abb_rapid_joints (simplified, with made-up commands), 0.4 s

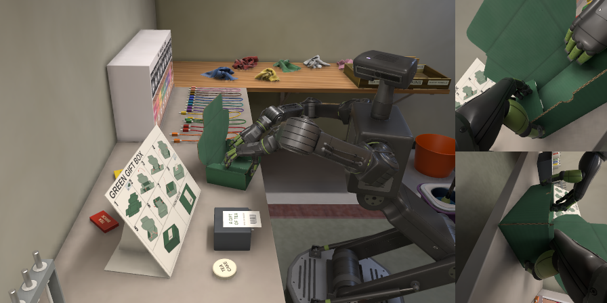R joints 61 50 -64 115 55 -46 -30, 533 -110 29, 69 -2 -73, 12 99 8, 19, tips 16 35 122, 21 70 125, 4 68 125, -13 66 121, -28 70 109. L joints 123 29 -124 125 46 -67 102, 486 87 70, 29 7 -95, -95 14 -28, 79, tips 15 1 124, 21 -91 125, 5 -95 125, -10 -89 120, -27 -89 109. Torso joints 240. Base. Camera 295 1264 804, 17 -86 -49, -98 -21 2
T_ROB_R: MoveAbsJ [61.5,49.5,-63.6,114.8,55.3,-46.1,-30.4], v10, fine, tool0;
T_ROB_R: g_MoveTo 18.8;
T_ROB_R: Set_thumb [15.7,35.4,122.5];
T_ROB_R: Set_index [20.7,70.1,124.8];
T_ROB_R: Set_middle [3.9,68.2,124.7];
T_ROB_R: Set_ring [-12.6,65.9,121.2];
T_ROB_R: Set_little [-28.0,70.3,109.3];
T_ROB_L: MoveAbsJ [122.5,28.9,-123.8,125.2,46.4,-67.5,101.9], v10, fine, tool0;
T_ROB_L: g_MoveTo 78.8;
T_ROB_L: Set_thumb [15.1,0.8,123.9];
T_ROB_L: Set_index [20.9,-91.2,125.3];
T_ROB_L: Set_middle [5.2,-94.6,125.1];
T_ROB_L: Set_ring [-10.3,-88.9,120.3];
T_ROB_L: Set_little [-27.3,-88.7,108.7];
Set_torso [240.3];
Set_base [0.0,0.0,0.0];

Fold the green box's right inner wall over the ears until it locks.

T_ROB_R: MoveAbsJ [61.9,47.1,-67.0,115.0,48.5,-51.0,-32.1], v50, fine, tool0;
T_ROB_R: g_MoveTo 1.0;
T_ROB_R: Set_thumb [18.3,60.5,111.5];
T_ROB_R: Set_index [20.1,55.9,120.8];
T_ROB_R: Set_middle [4.0,61.9,122.4];
T_ROB_R: Set_ring [-12.1,63.8,120.6];
T_ROB_R: Set_little [-28.0,68.8,109.3];
T_ROB_L: MoveAbsJ [121.8,29.4,-124.3,124.1,48.1,-66.4,101.2], v20, fine, tool0;
T_ROB_L: g_MoveTo 75.8;
T_ROB_L: Set_thumb [15.0,-0.7,124.1];
T_ROB_L: Set_index [20.8,-90.6,125.2];
T_ROB_L: Set_middle [4.2,-91.9,125.1];
T_ROB_L: Set_ring [-12.5,-87.4,122.0];
T_ROB_L: Set_little [-27.4,-89.3,108.7];
Set_torso [239.1];
Set_base [-0.2,-0.1,0.0];
